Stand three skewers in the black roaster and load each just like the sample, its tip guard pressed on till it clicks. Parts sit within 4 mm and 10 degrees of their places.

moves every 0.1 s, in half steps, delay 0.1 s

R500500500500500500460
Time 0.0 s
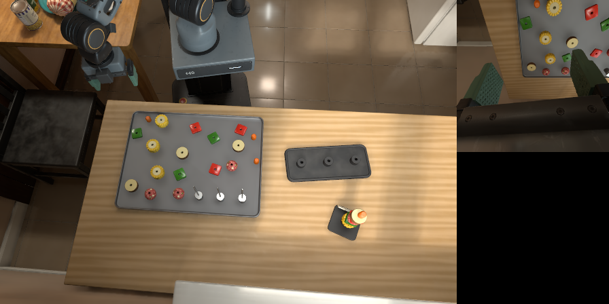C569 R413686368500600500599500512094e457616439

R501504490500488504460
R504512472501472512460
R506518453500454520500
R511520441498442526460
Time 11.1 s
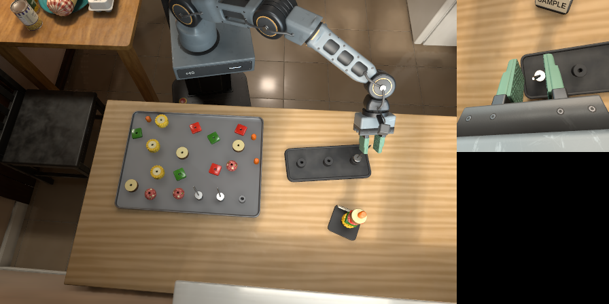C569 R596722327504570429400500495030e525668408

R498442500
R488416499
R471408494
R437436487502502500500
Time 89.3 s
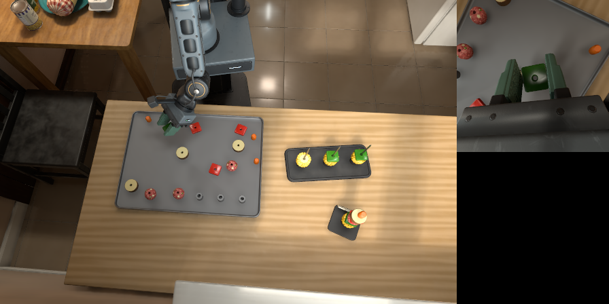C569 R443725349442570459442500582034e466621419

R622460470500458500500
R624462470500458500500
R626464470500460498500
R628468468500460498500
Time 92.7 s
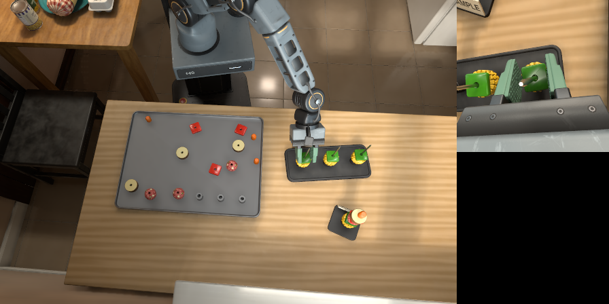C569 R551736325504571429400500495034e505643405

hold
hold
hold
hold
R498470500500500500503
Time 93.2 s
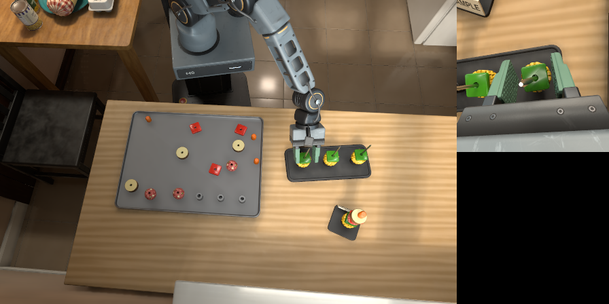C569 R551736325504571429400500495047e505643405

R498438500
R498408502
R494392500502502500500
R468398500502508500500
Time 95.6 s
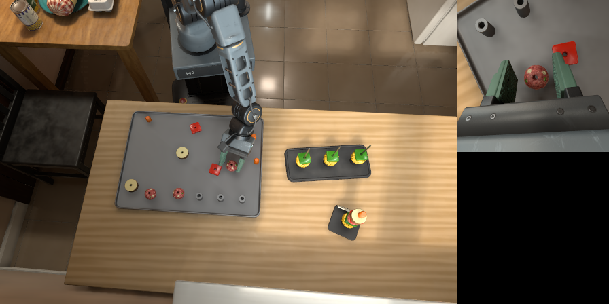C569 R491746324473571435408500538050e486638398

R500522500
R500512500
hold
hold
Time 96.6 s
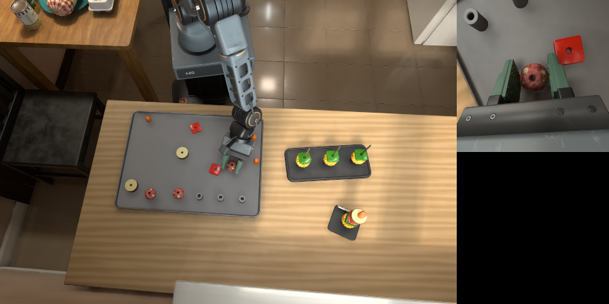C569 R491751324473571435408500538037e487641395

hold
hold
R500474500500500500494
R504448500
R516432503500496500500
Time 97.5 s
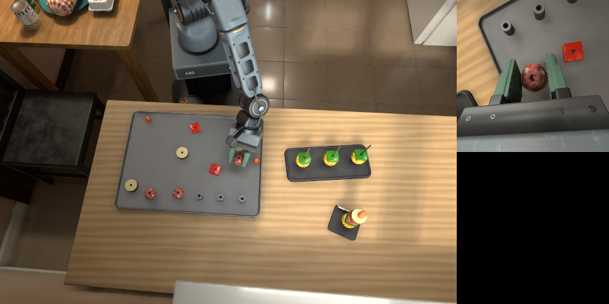C569 R500733324476571433406500534035e486632405

R603434504500484500500
R607440504500484500500
R609448504500482500500
R613456503502484500500
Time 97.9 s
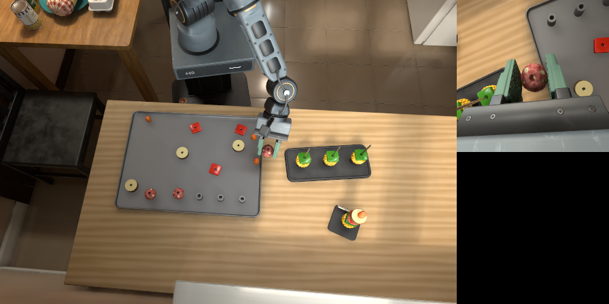C569 R522718325484570431402500522035e490629412

R617460503500484500500
R619470503500484498500
R619476503500486498500
R619484503500486500500
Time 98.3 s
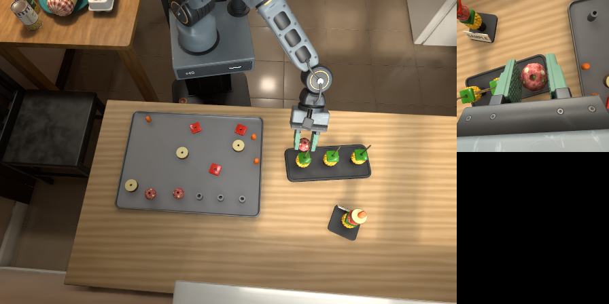C569 R548709325493571430401500510035e498633413

R621490505500488500500
R623496505500488498500
R619500503500488498500
R606504502498490500500
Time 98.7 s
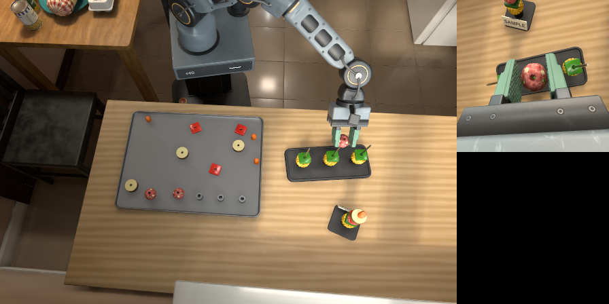C569 R575707326499571430400500501035e511645411

R588510501498494500500
R558522501500496498500
R528530500
R510518499
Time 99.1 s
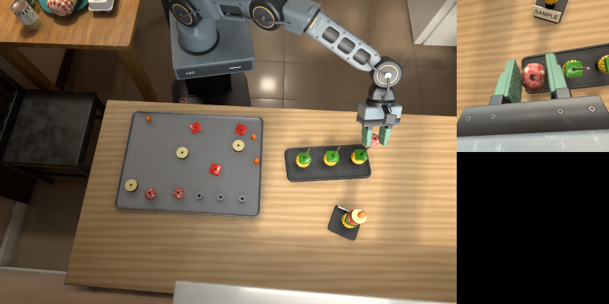C569 R595710327503571430400500496035e523662409

hold
hold
hold
hold
R498506498
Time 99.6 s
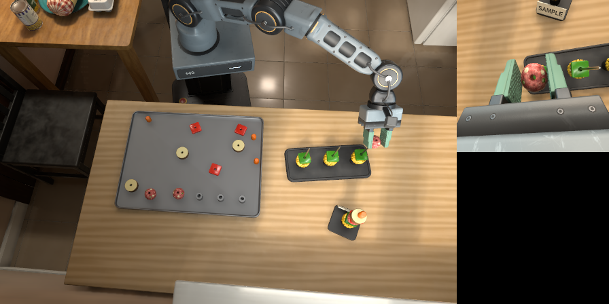C569 R596712327504571430400500495035e524664408

R498514498
R500522500
R500528500
R500544500
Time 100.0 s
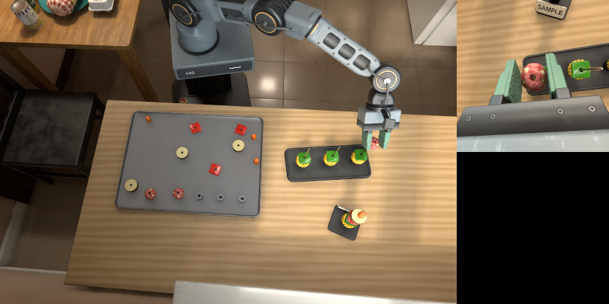C569 R596715327503571430400500495035e524665408

R500560500
R500562500
R500554500
R500540500
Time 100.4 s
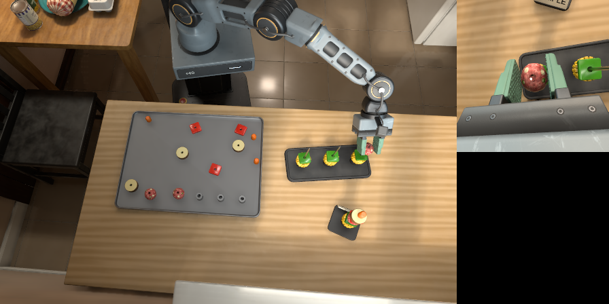C569 R596726327503571430400500495035e525669407

R500528500498500500514
R500514500
hold
hold
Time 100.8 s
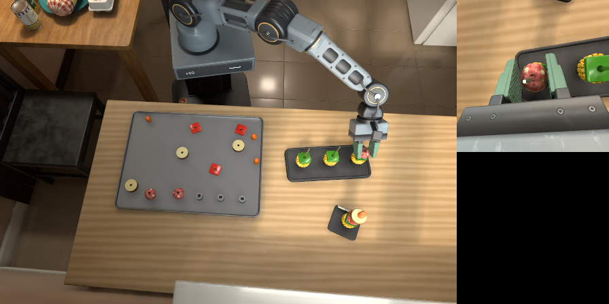C569 R596733327503570429400500495035e526673407

hold
hold
hold
hold
R500470500
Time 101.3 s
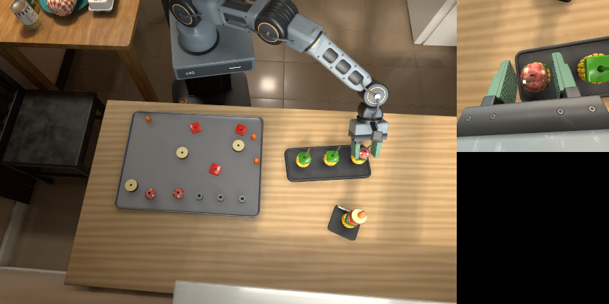C569 R596733327503570429400500495049e526673407

R498438500
R498408500
R492394499
R457408493502502500500
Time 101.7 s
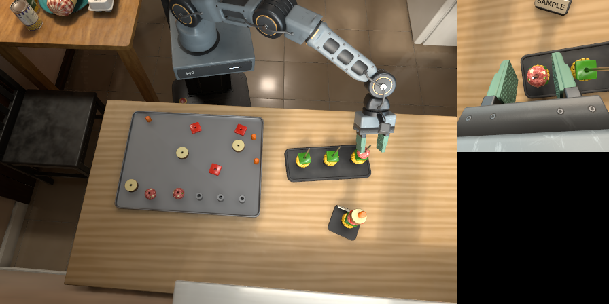C569 R596718327504570429400500495049e525667408

R419436486502504500500
R392468480500508500500
R382496477500510500500
R378510477500510502500
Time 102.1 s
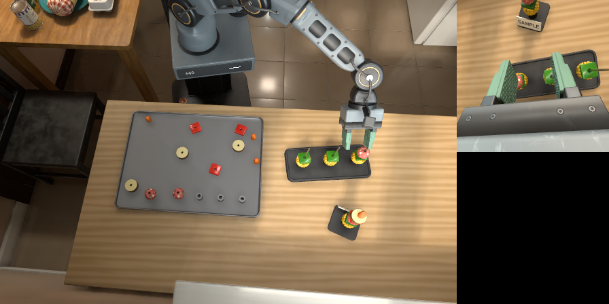C569 R577706323501571429400500499049e514649409

R376514478500510502500
R378518477500512500500
R380524477500512500500
R380528477500512500500
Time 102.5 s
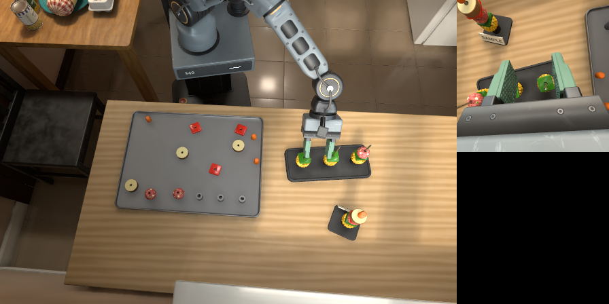C569 R550710318495570429400500507049e501637409

R380530477500514500500
R380532479500514502500
R382536479500514502500
R382536479500516500500
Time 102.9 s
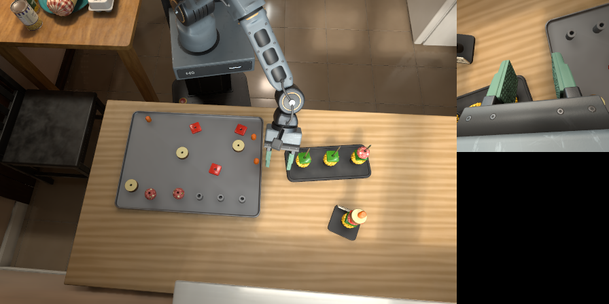C569 R523717314488571430401500517049e491633407

R382536479500516500500
R382536479500516500500
R382536479500516500500
R382534477500516502500
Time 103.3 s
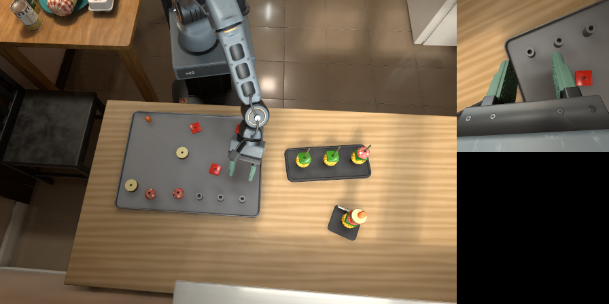C569 R497725309480571432404501529049e483633403

R382536479500516502500
R384536479500516500500
R384534479500516500500
R386534479498514500500
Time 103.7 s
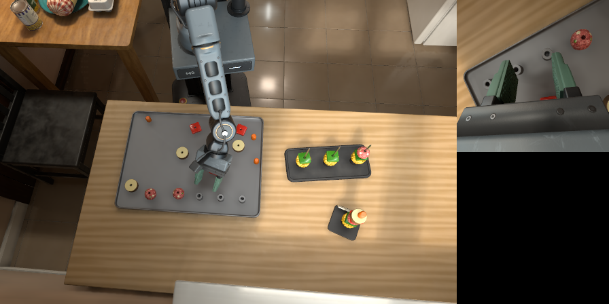C569 R470733304472571435408500540049e474636396

R392532480498514500500
R415524487500512500500
R443516490500508502500
R471508494
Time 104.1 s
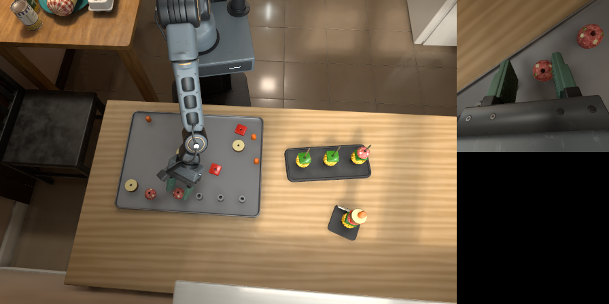C569 R449739301466571438413500548049e465641390

hold
hold
hold
hold
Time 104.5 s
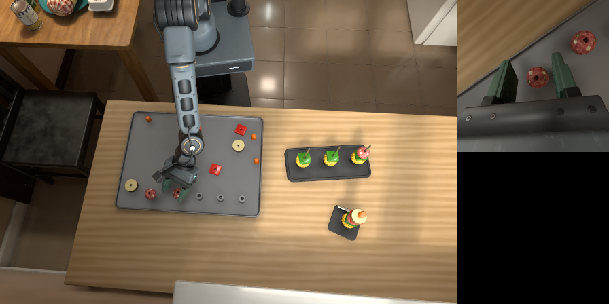C569 R447740300465570438413500549049e464642389

R502516502
R502532502
R500538500
R500534500
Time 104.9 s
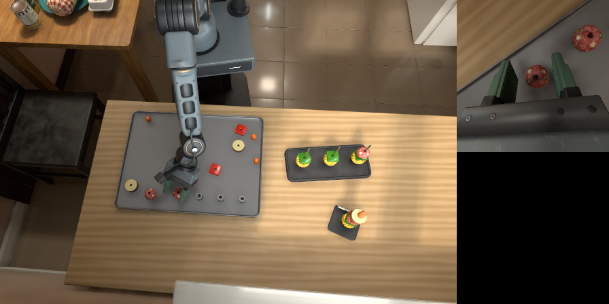C569 R447745300465571438413500549049e464644387

R500530500
R500522500
R500510500
R500502500
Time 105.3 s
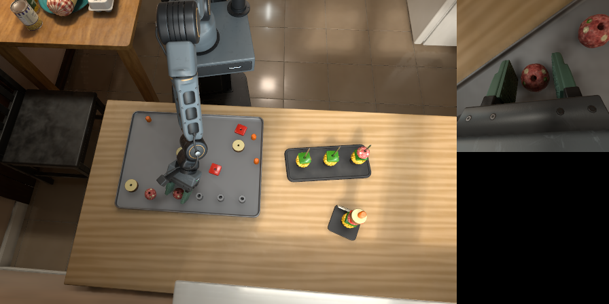C569 R447750300465571438413500549049e464648384

hold
R500500500500500498481
hold
R500500500500500500500
hold
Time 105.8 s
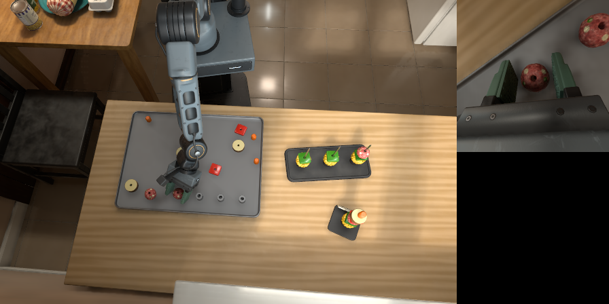C569 R447750300465571438413500549049e464648384

hold
hold
hold
hold
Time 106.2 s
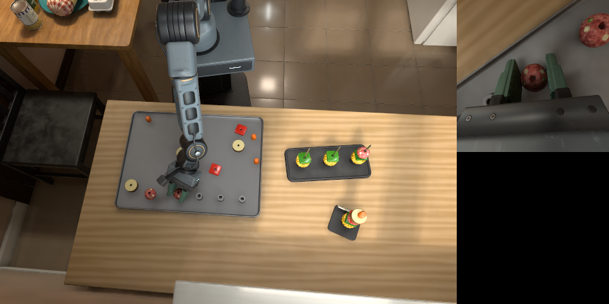C569 R447751300465571438413500549035e464648384

R500474500500500500494
R506446502
R529434508500496500500
R555436512500492500500
